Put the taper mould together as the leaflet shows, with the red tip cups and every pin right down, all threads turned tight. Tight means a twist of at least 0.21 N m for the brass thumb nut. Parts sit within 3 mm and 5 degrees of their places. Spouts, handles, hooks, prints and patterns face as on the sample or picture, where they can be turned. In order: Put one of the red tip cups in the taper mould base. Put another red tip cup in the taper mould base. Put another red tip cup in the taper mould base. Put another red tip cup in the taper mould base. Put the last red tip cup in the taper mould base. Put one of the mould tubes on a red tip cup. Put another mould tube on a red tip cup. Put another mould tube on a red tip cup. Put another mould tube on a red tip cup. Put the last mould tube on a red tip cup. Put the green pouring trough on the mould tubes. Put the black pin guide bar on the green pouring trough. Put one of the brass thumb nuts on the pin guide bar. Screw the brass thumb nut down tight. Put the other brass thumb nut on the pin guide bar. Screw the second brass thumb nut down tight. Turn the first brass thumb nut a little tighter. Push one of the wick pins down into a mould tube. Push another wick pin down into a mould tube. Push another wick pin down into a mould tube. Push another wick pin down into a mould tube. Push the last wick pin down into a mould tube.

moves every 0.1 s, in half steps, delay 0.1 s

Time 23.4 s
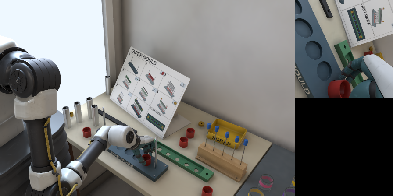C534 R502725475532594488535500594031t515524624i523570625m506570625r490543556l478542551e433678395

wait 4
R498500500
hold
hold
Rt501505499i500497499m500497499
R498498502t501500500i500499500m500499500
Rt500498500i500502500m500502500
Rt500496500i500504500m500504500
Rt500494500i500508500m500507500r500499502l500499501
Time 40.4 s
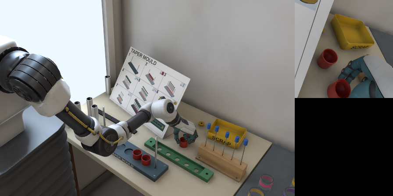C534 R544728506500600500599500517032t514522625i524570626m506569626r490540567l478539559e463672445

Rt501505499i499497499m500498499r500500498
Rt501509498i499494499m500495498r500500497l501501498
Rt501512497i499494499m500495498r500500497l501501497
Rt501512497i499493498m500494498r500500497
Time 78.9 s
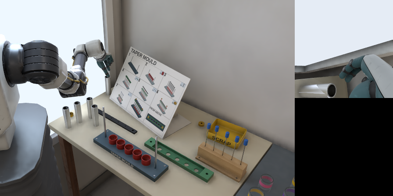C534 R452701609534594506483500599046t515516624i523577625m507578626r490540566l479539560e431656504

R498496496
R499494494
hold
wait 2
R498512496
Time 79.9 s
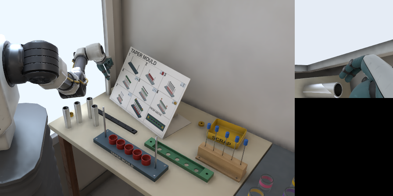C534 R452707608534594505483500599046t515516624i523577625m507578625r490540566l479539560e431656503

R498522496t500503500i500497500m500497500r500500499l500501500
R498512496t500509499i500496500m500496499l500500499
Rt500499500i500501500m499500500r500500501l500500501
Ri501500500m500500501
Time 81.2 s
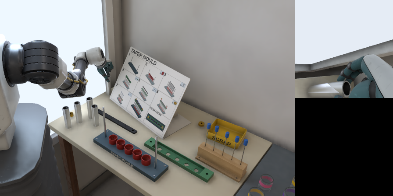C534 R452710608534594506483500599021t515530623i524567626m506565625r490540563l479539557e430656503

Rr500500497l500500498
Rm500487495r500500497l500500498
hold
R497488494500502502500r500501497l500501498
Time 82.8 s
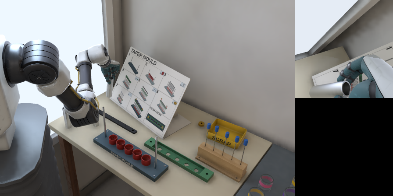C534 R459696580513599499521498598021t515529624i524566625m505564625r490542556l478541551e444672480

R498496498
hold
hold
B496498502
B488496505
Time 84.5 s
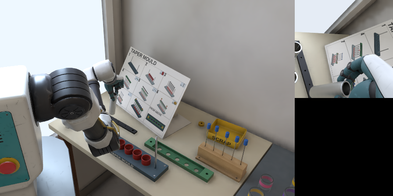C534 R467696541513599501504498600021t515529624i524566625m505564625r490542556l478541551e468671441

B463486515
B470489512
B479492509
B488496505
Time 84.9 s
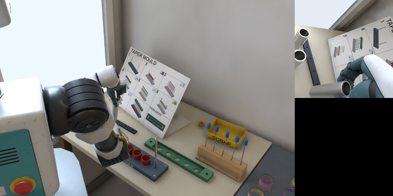C534 R470696532513599502501498600021t515529624i524566625m505564625r490542556l478541551e474672432

hold
hold
hold
hold
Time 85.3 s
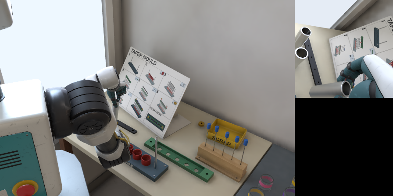C534 R469696532513599502500498600021t515529624i524566625m505564625r490542556l478541551e475672431

hold
hold
hold
Rt503526490i497484494m500489495r500501500
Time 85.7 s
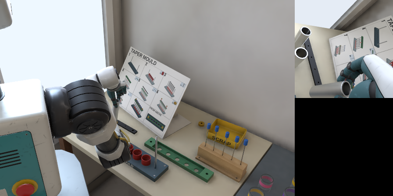C534 R470696531513599502501498600021t515529624i524566625m505564625r490542556l478541551e475672431

hold
hold
hold
R509492477500506496500
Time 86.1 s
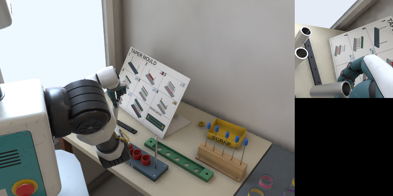C534 R469696532513599502500498600021t515529624i523566625m506564625r490543556l478541551e475671431

R523488453499512492500
R540486423499520488500
R549484404496524484500
R554488393496528482500
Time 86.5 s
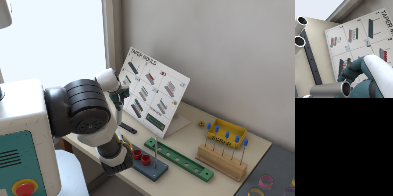C534 R476694520520598499511499599021t515529624i523566625m506564625r490543556l478541551e480675423

R556490389496530482500
R556494389496530482500
R558494391494530481500
R558498393494530481500
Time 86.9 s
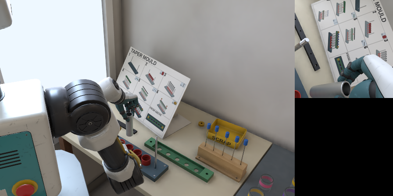C534 R488693499530595492530498595021t515529624i523566625m506564625r490543556l478541551e487678409

R556500395494530481500
R551506402496528482500
R541508419496524486500
R528516443497516490500
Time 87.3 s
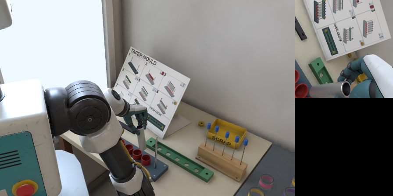C534 R498694480538591484547496588021t515529624i523566625m506564625r490543556l478541551e494678396

R514516468497508494500
R505512487498504496500
hold
hold
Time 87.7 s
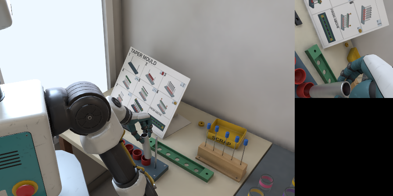C534 R501697475540590481550496586021t515529624i523566625m506564625r490543556l478541551e495677392

Ri498484495m501490496
R498498500
R496500500502500502500
R494504499504500504500
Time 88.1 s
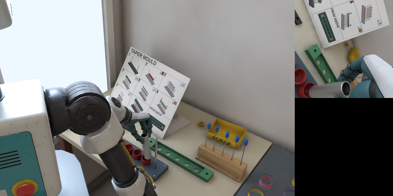C534 R501697476539590481550496586021t515529624i524566625m507565625r490543556l478541551e495677392

R492506499507500505500
R490506499
R490504499
R492502501502500502500
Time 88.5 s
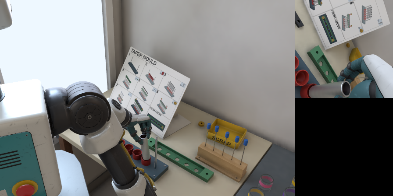C534 R499699475537591484550495586021t515529624i524566625m507565625r490543556l478541551e495678390

R498502500502500504500
R504502500503500506500
R510502499501498508500
R512502497501500512500
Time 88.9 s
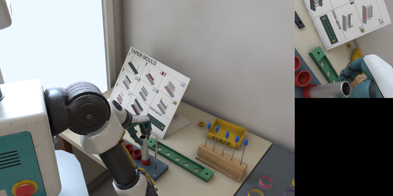C534 R500700476534593485550495586021t515529624i524566625m507565625r490543556l478541551e499676389

R512502497502500514500
R506504497
R502510500501500506500t505526490m499489496
R500514500
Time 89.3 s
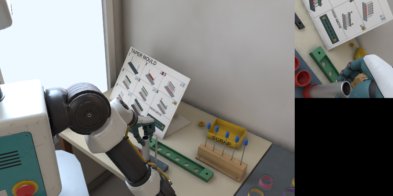C534 R502701475528595486551498586021t515529624i524566625m507565625r490543556l478541551e507672389

R500514498500500502500
R500516498
hold
R498510500
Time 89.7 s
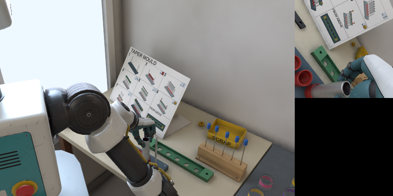C534 R502702475527595487551497586021t515529624i524566625m506565625r490543556l478541551e508671388

hold
hold
R496498500
hold
hold
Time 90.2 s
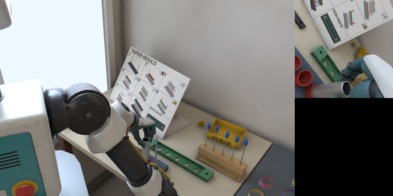C534 R502702475527595487551498586021t515529624i524566625m506565625r490543556l478541551e508671388

hold
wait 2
R498498500
hold
hold
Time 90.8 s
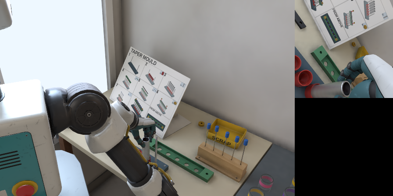C534 R502702475527595486551498586021t515529624i524566625m506565625r490543556l478541551e509671388

R496498500
hold
hold
R498498500
hold
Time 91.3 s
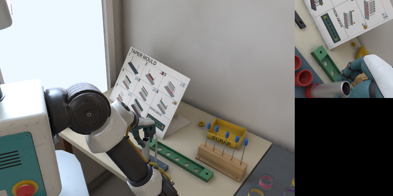C534 R502702475527595486551498586021t516529624i524566625m506565625r490543556l478541551e508671388

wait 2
Rt503520494i498487496m500492497
Rt501507498i499496499m500497499
R496500500t500499500i500501500m500501500
Rt500497500i500503500m500503500
Rt500496500i500505500m500505500
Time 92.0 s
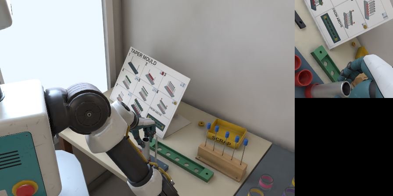C534 R502702475527595486551498586025t515527624i524568626m506567625r490543556l478541551e508671388

Rt500492500i500508500m500508500r500498503l500500503
Rt500494500i500504500m500506500r500497504l500499503
Rm500503500r500498506l501498506
Rl500499503
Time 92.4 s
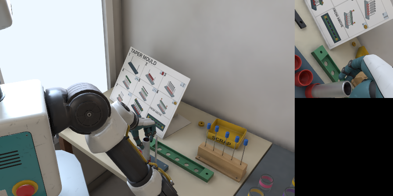C534 R502702475527595486551498586039t515520624i524574626m506574625r490540560l478540554e508671388

Rm500499500
Rr500500502l500500502
Rr500500502
Rt500501500r500500502
Rr500500502l500500501
hold
Rl501500501
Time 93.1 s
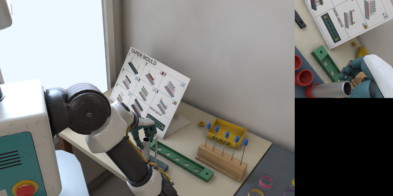C534 R502702475527595486551498586038t515521624i524574625m506573625r490540566l478540559e508671388

R496498502
R496498504
Rl500499501
hold
hold
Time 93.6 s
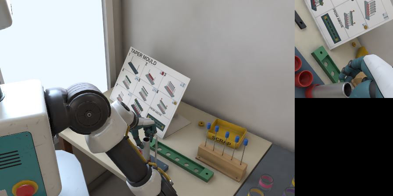C534 R502702475527595486551498586038t515521624i524574625m506573625r490540566l479539560e508672388

R496474500
R491452505t500496500i500504500m500504500
R473430527502500502500
R455426549503500506500
R441424567503500508500
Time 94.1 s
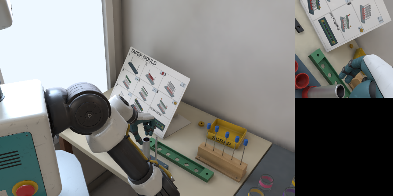C534 R499693478526596487551498586044t515517624i524577626m506576625r490540566l479539560e504673396

R434430574503500510500
R428442579505500509500
R426456579505500509500
R423472583505498509500
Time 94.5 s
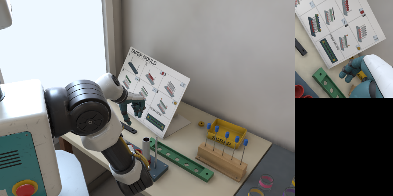C534 R487682492520597490551499586045t515517624i524577626m506577625r490540566l479539560e483677415

R421482585505498509500
R420492590505500507500
R421498587505500507500
R423508585507500509500
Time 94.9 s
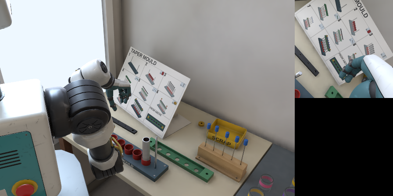C534 R472679509514599492551500586045t515517624i524577626m506577625r490540566l479539560e463674428

R425516583507500509500
R428528579507500509500
R432538574507500509500
R439552565507500511500
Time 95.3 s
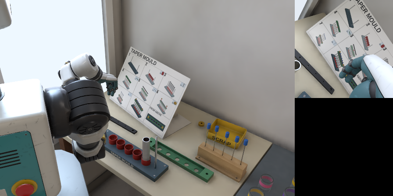C534 R457683526509600495550500586045t515517624i524577626m506577625r490540566l479539560e452668436

R443560561507500511500
R452564552505500509500
R461560543505500507500
R473550529505500506500
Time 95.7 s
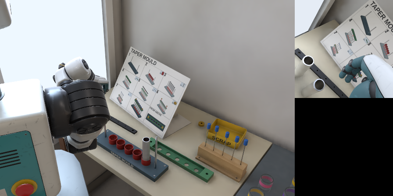C534 R446695538502600498550500586045t515517624i524577626m506577625r490540566l479539560e447663440

R482536518
R491518507
R496506500502500502500
hold
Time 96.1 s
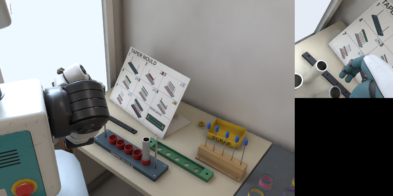C534 R443701542500600500550500586045t515517624i524577626m506577625r490540566l479539560e446662441

R500496498
hold
R500502498
R502516496
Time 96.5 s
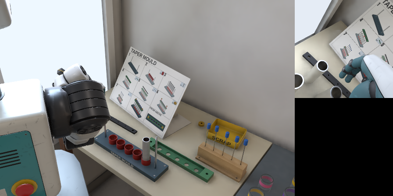C534 R443702542500600500550500587045t515517624i524577626m506577625r490540566l479539560e446662441

R503526494
R503530494
R502528496t500503500i500498500m500499500
R500524498t500509499i499495499m500496499r500500499l500501498
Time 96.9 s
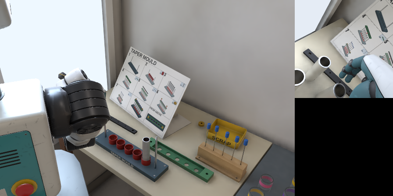C534 R444708541500600500550500586045t515517624i524577626m506577625r490540566l479539560e447663440

R498516498t500504500i500498500m500498500r499500500l500501500
Rt500509499i499495499m500495499r500500498l500500498
Rt500497501i500500501m500500501r500500501l500500501
hold
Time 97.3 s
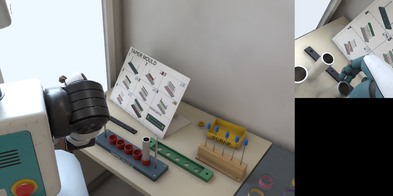C534 R443710541500600500550500586032t515525624i523572625m506573625r490540565l478539558e447663440

Rt500507501i501490501m500490501
Rt500511500i500487500m500488500
Rt500512500i500492499m500488499
Rt500502499i499496499m500499499
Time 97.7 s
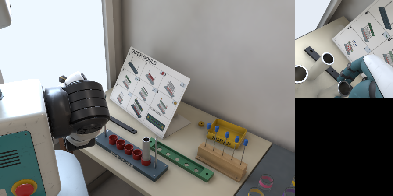C534 R443710541500600500550500586024t515526625i524565626m506565626r490540566l478539560e447663440

Rt501513496i499492498m500495498r500500498l501500499
Rt502524491i498487496m499490495r500500497l501500497
Rt503531488i498484494m499487494r500500497
Rt503529489m499487494r500500497l501500497
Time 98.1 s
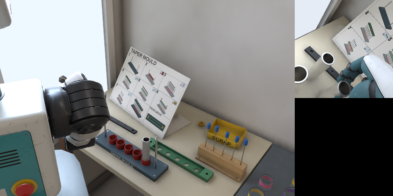C534 R443710541500600500550500586021t515529624i524565626m506565625r490540564l479539557e447663440

Ri497483494m500486494r500500497
Rr500500497l500500498
Rr500500497l500500498
hold
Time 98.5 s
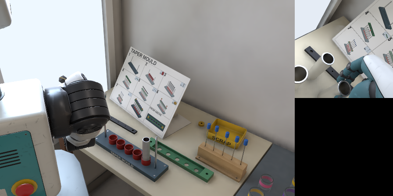C534 R443710541500600500550500586021t515529624i525564626m506565625r490540560l479540554e447663440

Rr500501497l500501498
hold
hold
R502494496r500501498l500501498
hold
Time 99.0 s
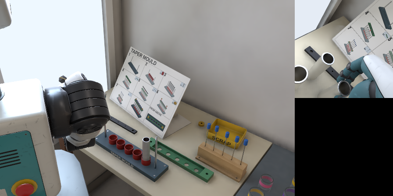C534 R443710541500600500550500587021t515529624i525564626m506565625r490541557l478541552e447663440

hold
R500496496r499502499
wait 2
R507480493500502498500
R522464485
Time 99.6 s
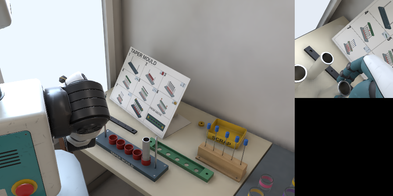C534 R444710541500600500550500586021t515529624i525564626m506565625r490543556l478541551e448664440

R551454472498504498500
R578456457498506498500
R594458445498508496500
R596462439498508496500
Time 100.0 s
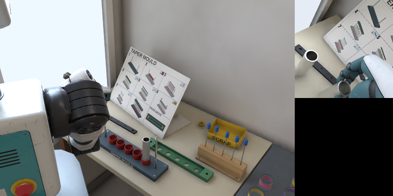C534 R455702535501600499553500585021t515529624i525564626m506565625r490543556l478541551e456669435

R593466435495506494500
R591470431495506494500
R584474422495508494500
R575478413498508496500
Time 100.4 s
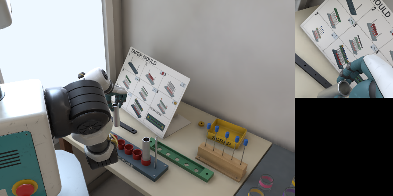C534 R473697523504600497557500582021t515529624i525564626m506565625r490543556l478541551e472674427

R563478402498508496500
R555480395496508496500
R544484392496508496500
R540492391495508494500
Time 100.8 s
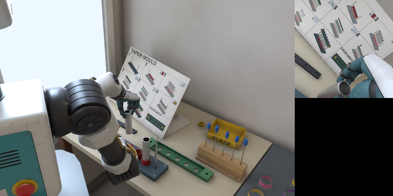C534 R485693504506600495561500579021t515529624i525564626m506565625r490543556l478541551e488676413

R533500400
R525506417498506496500
R516512444498504498500
R509516469
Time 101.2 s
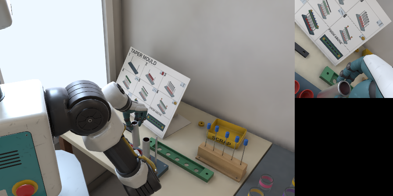C534 R492694486508599494564499577021t515529624i525564626m506565625r490543556l478541551e500675400

R501512488
hold
hold
hold
